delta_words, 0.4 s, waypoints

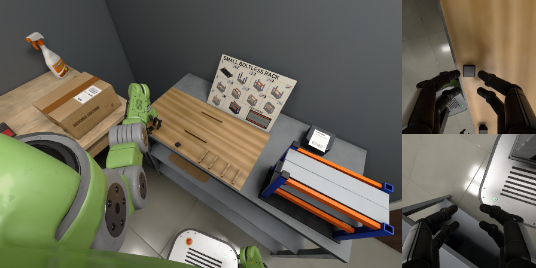R 251 1111 -30, 19 98 -8, -98 19 2, 40, tips 18 -28 147, 18 28 147, -18 28 147, -18 -28 147. L -271 767 576, 0 100 -1, 74 1 67, 32, tips 18 23 146, 18 -24 147, -18 -24 147, -18 24 147. Base. Head 20 55. Camera 1627, 0 82 57, 100 0 0

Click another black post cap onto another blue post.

R right 0 tipaway 0 open 1t500500501i500500500m500500500r500500500 L down 16 tipaway 0 close 1t500500500i500500500m500500500r500500500 B500500500
